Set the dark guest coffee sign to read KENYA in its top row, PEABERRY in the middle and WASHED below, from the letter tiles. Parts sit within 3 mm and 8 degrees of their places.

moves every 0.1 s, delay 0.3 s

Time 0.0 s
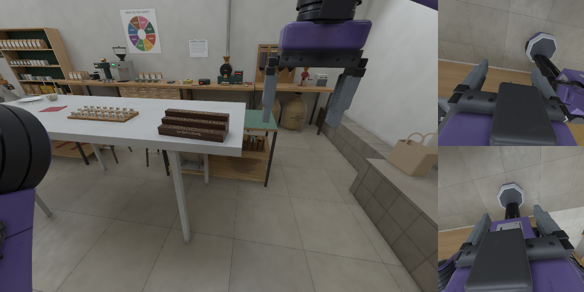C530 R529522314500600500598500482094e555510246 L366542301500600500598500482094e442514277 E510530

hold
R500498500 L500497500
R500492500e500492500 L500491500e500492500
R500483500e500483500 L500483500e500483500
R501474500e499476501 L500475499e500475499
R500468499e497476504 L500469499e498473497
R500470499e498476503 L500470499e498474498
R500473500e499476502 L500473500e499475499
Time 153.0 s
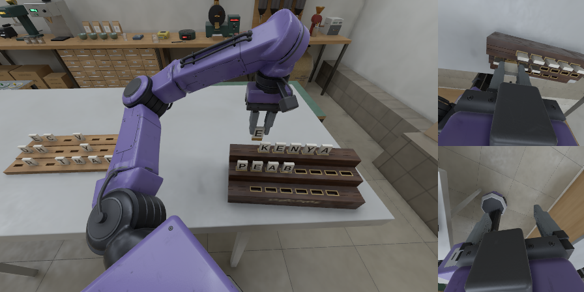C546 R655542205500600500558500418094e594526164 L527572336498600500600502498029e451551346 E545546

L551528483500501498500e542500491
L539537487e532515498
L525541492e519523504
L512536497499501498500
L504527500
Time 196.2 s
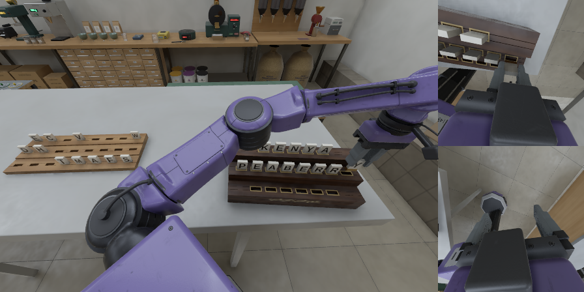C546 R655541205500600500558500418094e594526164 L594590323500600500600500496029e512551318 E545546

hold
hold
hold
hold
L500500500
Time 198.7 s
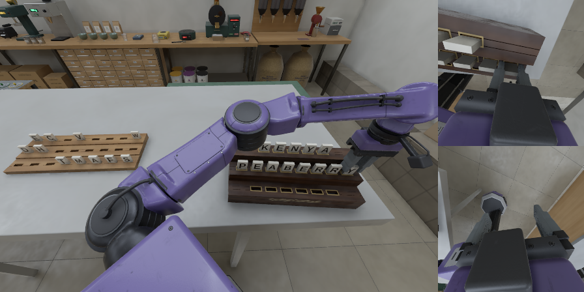C546 R655541205500600500558500418094e594526164 L594597323500600500600500495029e511554321 E545546

L500500500500500500510
L500501500500500500507
L500502500
L500497500
L499488500
L497472501
L493459502500500500506
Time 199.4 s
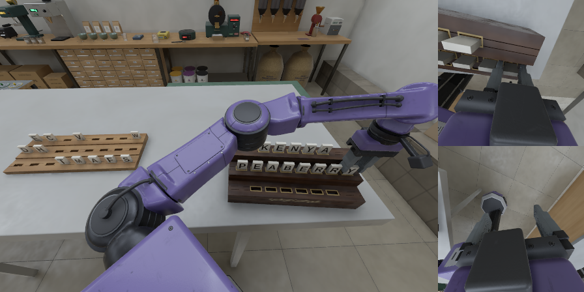C546 R655541205500600500558500418094e594526164 L594597323500600500600500495036e511554321 E545546

L481453505e486478505
L467457509500499500500e472478520
L453469515e456482535
L443482518500499500500e446486540
L437493519e440492540
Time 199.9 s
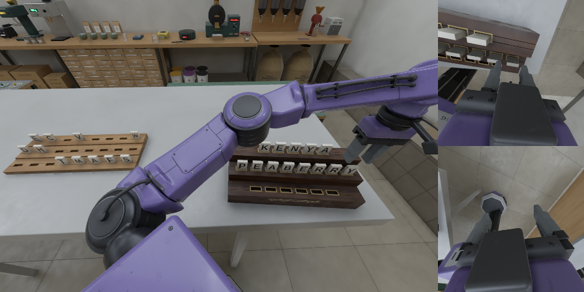C546 R655541205500600500558500418094e594526164 L592584324500600500600500495042e510547319 E545546

L436499519500499501500e439497535
L436502518e439501529
L437503518e439504523
L437504518499499501500e439505518
L436504519e440508514
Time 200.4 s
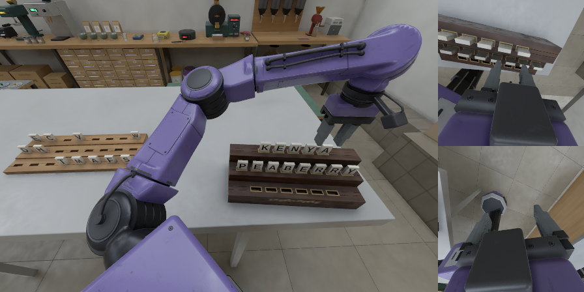C546 R655541205500600500558500418094e594526164 L568576331501600501600499497042e486542336 E545546

L436505519e440511510
L436505518499499501500e441513505
L437506518e442515501
L437507518500499502500e442518497
L437510518500499502500e443520493
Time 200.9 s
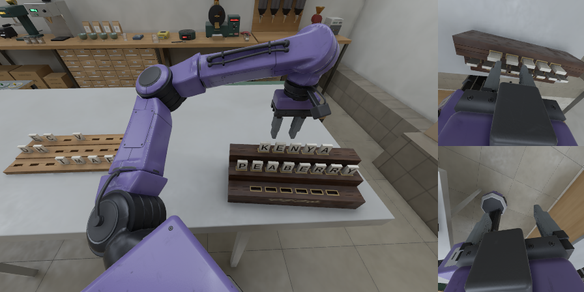C546 R655541205500600500558500418094e594526164 L539577339501600501600499498042e458545344 E545546

L438514518e445525490
L439518518499499501500
L440521518
L440522518500499501500
L440521517500499501500
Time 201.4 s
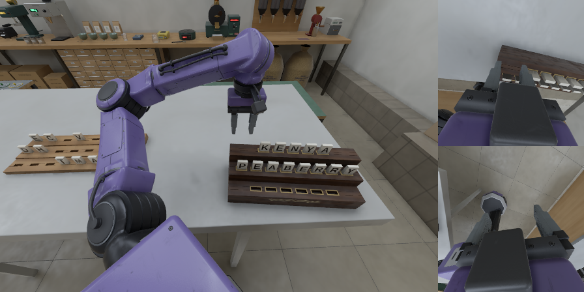C546 R655541205500600500558500418094e594526164 L511581347501600501600499499042e431554343 E545546

L439518517
L439516517500499501500
L438513518
L438512519500499501500e471523468
L437511519e473515466
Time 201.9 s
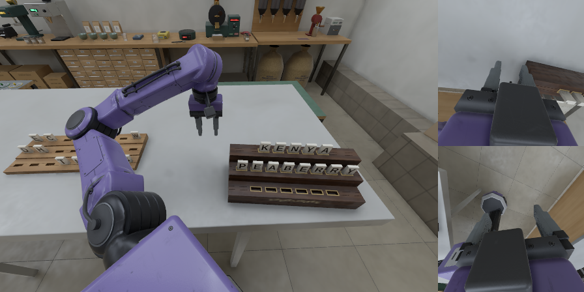C546 R655541205500600500558500418094e594526164 L484590355501600500600499501042e410568333 E545546

L437511519500499502500e475508466
L437510518e479504468
L437510518500499501500e481502468
L437508519500499501500e484499471
L436508519500498501500e486496473
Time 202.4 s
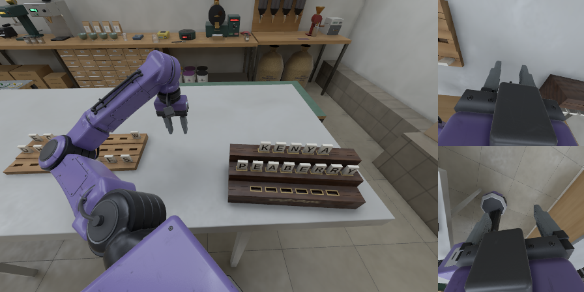C546 R655541205500600500558500418094e594526164 L459595363501600500600499501042e397578318 E545546

L437506518e489493478
L438505518e492493483
L445505516e494491487
L454506514e496492491
L467508509501499501500e497494493
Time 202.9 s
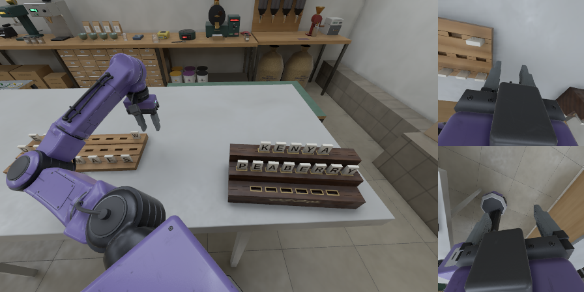C546 R655541205500600500558500418094e594526164 L428599372501600500600499503042e390578305 E545546

L480508506e498498495
L491507503
hold
hold
hold
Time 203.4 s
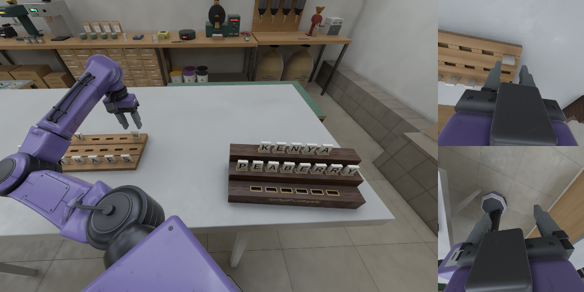C546 R655541205500600500558500418094e594526164 L409602377500600500600500504042e388575301 E545546

hold
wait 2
L500508499
L500517499
L500521499
L500519499
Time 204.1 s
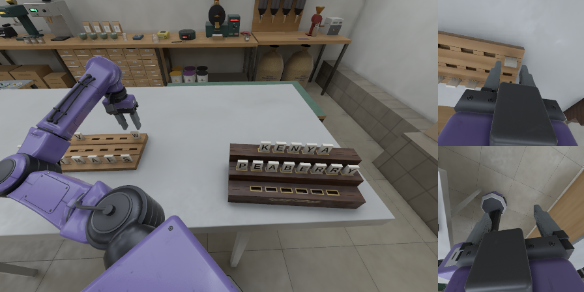C546 R655541205500600500558500418094e594526164 L408602378500600500600500505042e388575301 E545546

L500514500
L500509500
hold
L500501500500499500500
hold
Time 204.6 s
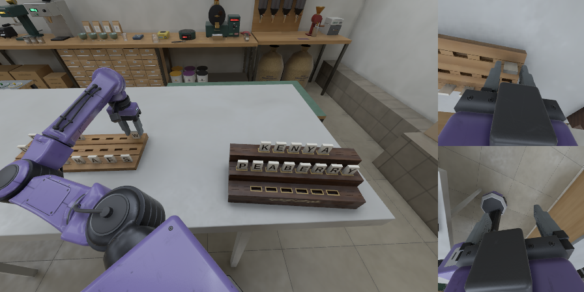C546 R655541205500600500558500418094e594526164 L409610377500600500600500504042e387579299 E545546

L500500500500500500472
hold
hold
hold
L500499500
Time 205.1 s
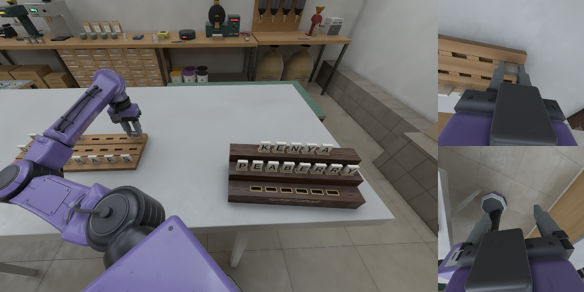C546 R655541205500600500558500418094e594526164 L408611377500600500600500505029e387579299 E545546

L500493500
L502486499
L510480496
L521478492
L537481487500501500500
L550487483e501490504
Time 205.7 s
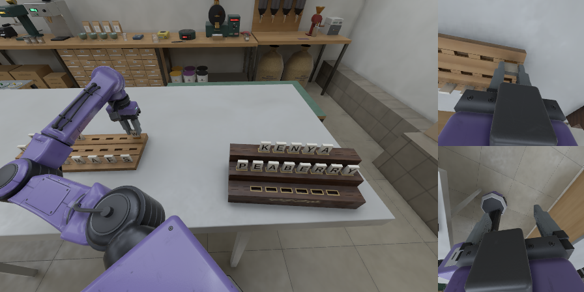C546 R655541205500600500558500418094e594526164 L409608377500600500600500505029e387578299 E545546

L558490480e502491508
L560489480499501499500
L560486480
L560483480499501499500
L559481479499501500500
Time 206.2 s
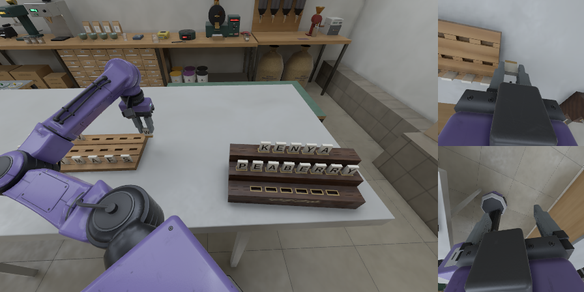C546 R655541205500600500558500418094e594526164 L428601371499600501600501504029e388573301 E545546

L559480479
L559480480500502499500
L559481480
L559481480
L559481480499501499500
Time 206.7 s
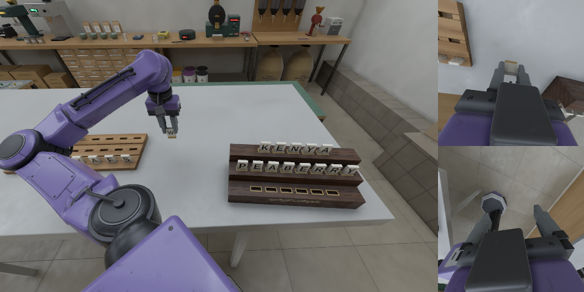C546 R655541205500600500558500418094e594526164 L455593362499600500600501502029e392566311 E545546

L559481480
L559481479
L558483476500501500500
L557484472e550485529
L555487466501501500500e545476521
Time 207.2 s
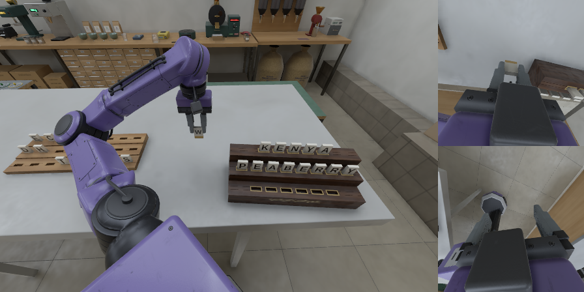C546 R655541205500600500558500418094e594526164 L481584352500600500600500500029e407567330 E545546

L553490462e543475516
L550493459500501499500e542475512
L546497456e540473507
L539505453499501499500e535475503
L532515451e529478500
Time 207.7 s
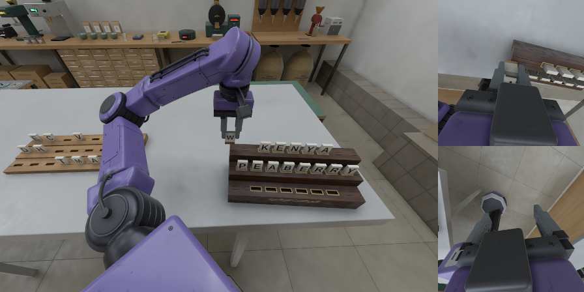C546 R655541205500600500558500418094e594526164 L507578338499600501600501499029e430562344 E545546

L524529456499501499500e521486500
L518541466500502498500e514493500
L511546479
L506542489
L502532496499501499500
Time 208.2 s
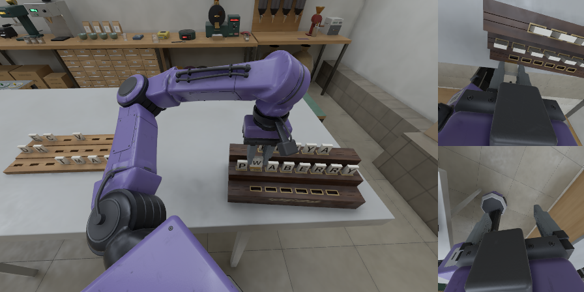C546 R655541205500600500558500418094e594526164 L522585318498600501600502498029e446551346 E545546

L501521499
L500511500
hold
hold
hold
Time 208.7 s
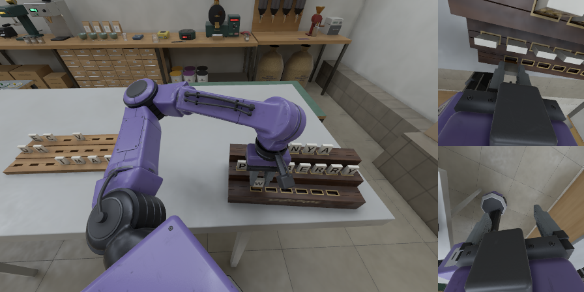C546 R655541205500600500558500418094e594526164 L525600313500600500600500496029e448554347 E545546

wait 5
L500500501
L500501502
L500502503
L500503502
L500504501
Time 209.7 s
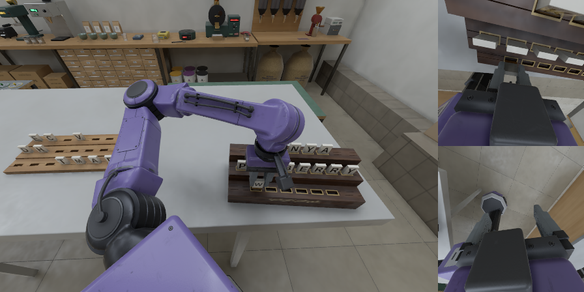C546 R655541205500600500558500418094e594526164 L525600314500600500600500496029e448554347 E545546

L500505500
L500506500
L500506500
L500505500
L500505500
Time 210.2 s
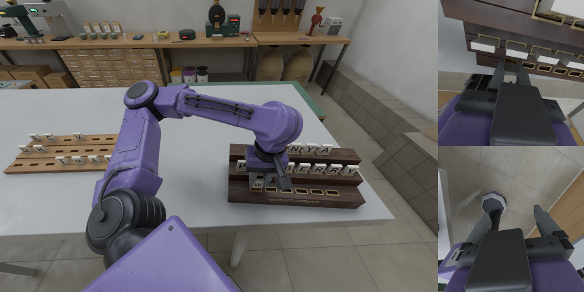C546 R655541205500600500558500418094e594526164 L525602314500600500600500496029e448555347 E545546

L500505500
L500506500
L500505500
hold
hold
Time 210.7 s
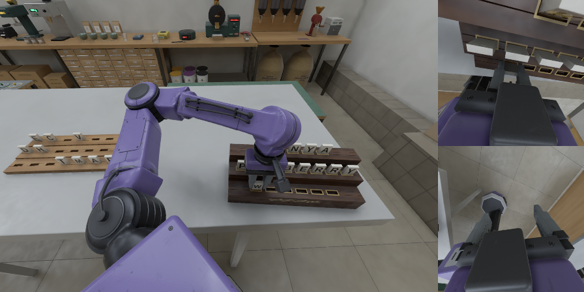C546 R655541205500600500558500418094e594526164 L525605314500600500600500496029e448556347 E545546

hold
L500500501
hold
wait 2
L500500500500500500510
L500501500500500500507
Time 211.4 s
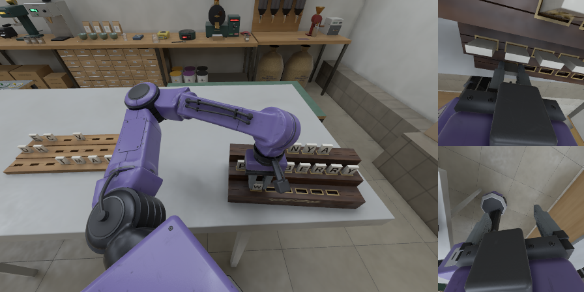C546 R655541205500600500558500418094e594526164 L525605314500600500600500495029e448556347 E545546

L500502500
hold
hold
L500495499
L500489500
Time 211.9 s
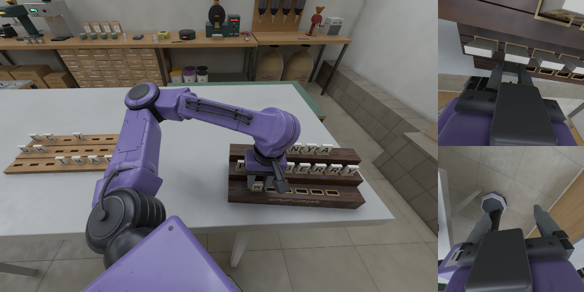C546 R655541205500600500558500418094e594526164 L525606314500600500600500495036e448557347 E545546

L499475500
L499463501500500500506
L497451504e497480494
L495446509e495480493
L491449518e490484493
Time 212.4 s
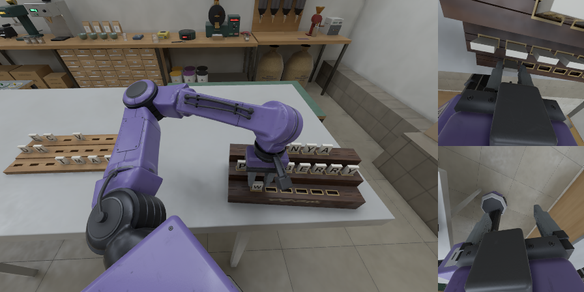C546 R655541205500600500558500418094e594526164 L525600314500600500600500496037e448555347 E545546

L487457527
L480472535e475494493
L474486539e469501493
L471497537e469509495
L473503531
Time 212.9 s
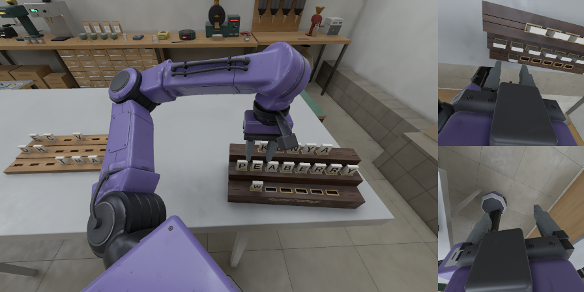C546 R655541205500600500558500418094e594526164 L521578322500600500600500495042e444546344 E545546

L480506522
L488507513
L495505506
L498503502
hold
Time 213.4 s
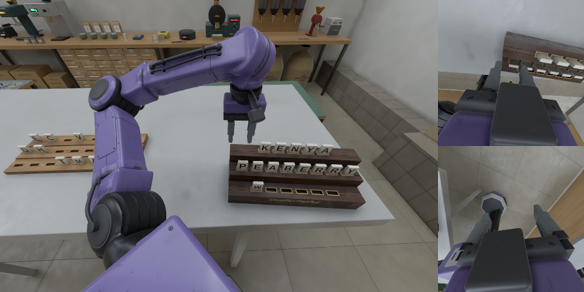C546 R655541205500600500558500418094e594526164 L510578335501600500600499495042e432550341 E545546

hold
hold
L500500500 B500500498
B500500490
B500500477
R500500498 L501500499 B500500462
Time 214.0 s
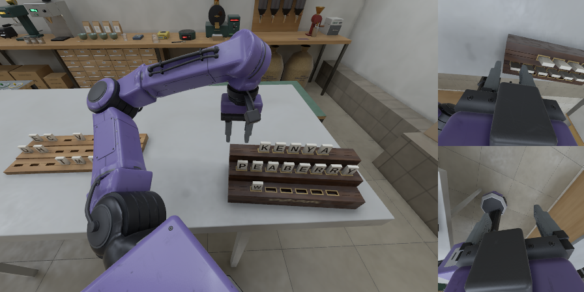C546 R655542205500600500558500418094e594526164 L509579336500600500600500495042e430551341 E545546

B499500450
L502499498500501500500 B499500439
R500500497 B500500432
B500500426
R500500499 B500500422
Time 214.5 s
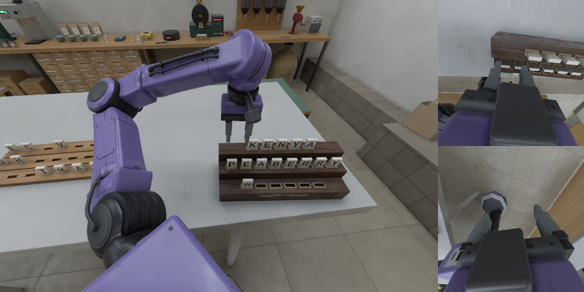C546 R655541205500600500558500418094e594526163 L509579336500600500600500495042e430551341 E545546

B499500421
B500500424
L500500499 B500500430
B500500437
B500500446
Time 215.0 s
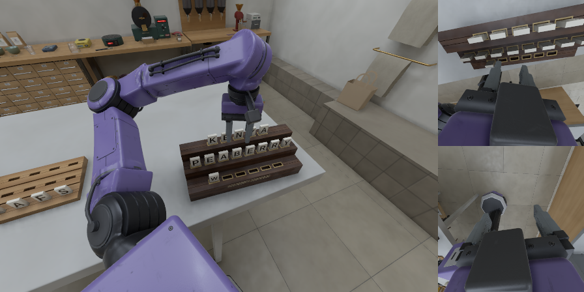C546 R655542204500600500558500418094e594526163 L510579336500600500600500495042e430551341 E545546

R499499502 B500500457
L498500501 B500500470
R499500502 B500500485
R499500503 L497500501 B496500497
B485500504
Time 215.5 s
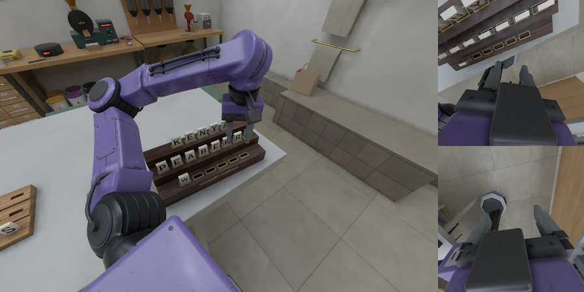C546 R655542204500600500558500418094e594527163 L510579336500600500600500495042e430551342 E545546

B471500509
B457499514
B446499517
B440499517
B438499516
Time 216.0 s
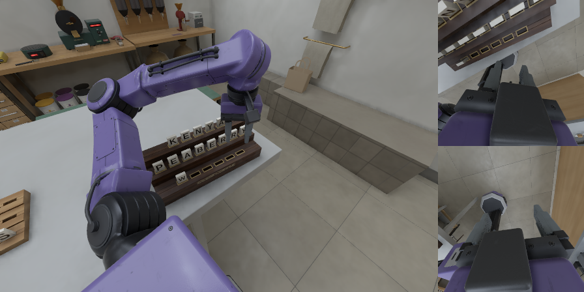C546 R655542205499600500558500418094e592526162 L509579336500600499600500495042e428551339 E545546

B441499516
R503501502 L503501502 B447499513
B457499510
B470499507
B486500503
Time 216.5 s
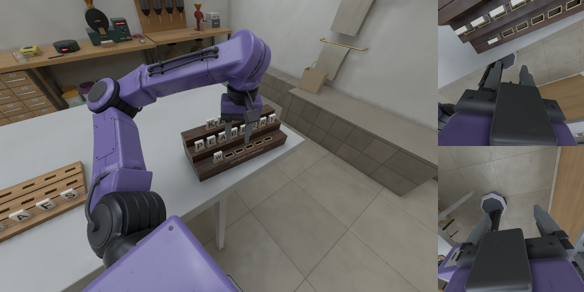C546 R655541205500600500558500418094e595526164 L509579336500600500600500495042e431551342 E545546

B498500504
B504500514
B507500530
R500500502 L499500501500499500500 B510500545
B512500556
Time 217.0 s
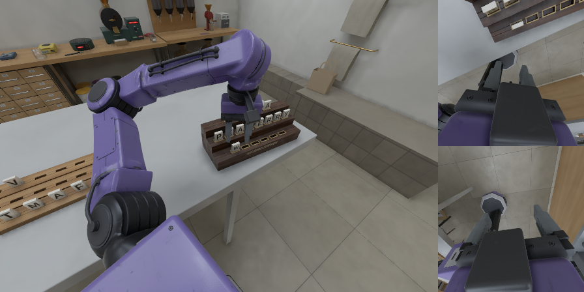C546 R655541205500600501558500418094e595526165 L510579336501600500600499495042e431551343 E545546

R497498503 L496500501 B513500565
B515501572
B516501577
B516501577
L499500500 B515501575
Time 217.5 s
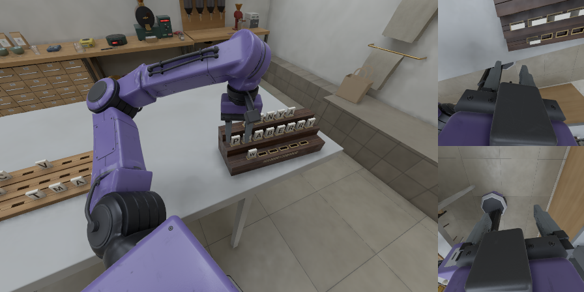C546 R655541205500600500558500418094e594526164 L509579336500600500600500495042e430551342 E545546

B515501571
B513501563
B511500553
B508500541
R500500497 L501499498 B506500528
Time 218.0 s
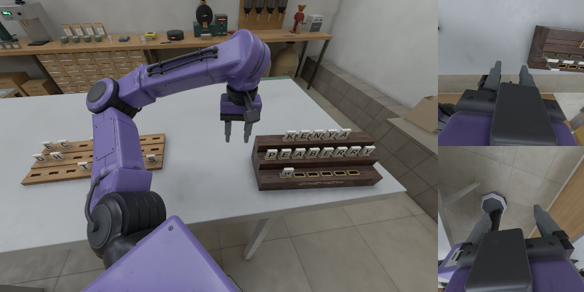C546 R655542205500600500558500418094e594526164 L509579336500600500600500496042e429551341 E545546

L501499498 B503500513
R499500496 L501499498
hold
hold
hold
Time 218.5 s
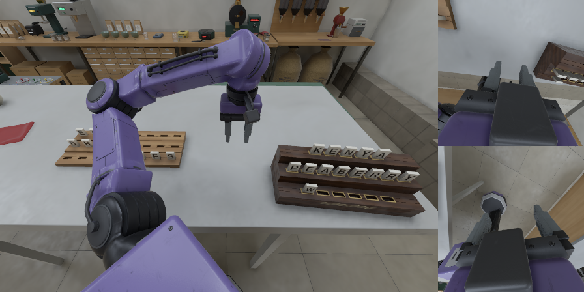C546 R655541205500600500558500418094e594526164 L509579336500600500600500495042e430551341 E545546

hold
hold
hold
hold
L495500503
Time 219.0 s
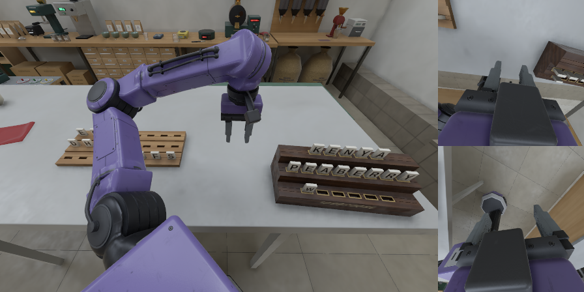C546 R655542205500600500558500418094e594526164 L509579336500600500600500495042e430551341 E545546

L489501508
L477502517500499500500
L466502524
L457503529
L452506530
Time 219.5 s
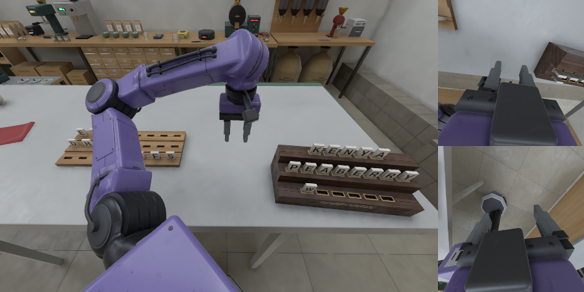C546 R655542205500600500558500418094e594526164 L508579337500600500600500496042e428552341 E545546

L449512527500499500500
L447518524
L446521520
L445523516
L444523512500499501500
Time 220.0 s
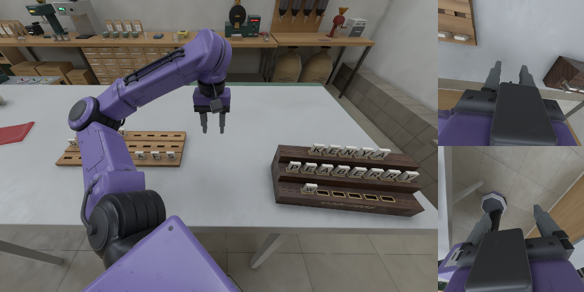C546 R655542205500600500558500418094e594526164 L489581349501600500600499497042e414562335 E545546

L443523508
L442522504501499502500
L442522501501499502500
L442521497
L442519494500499501500
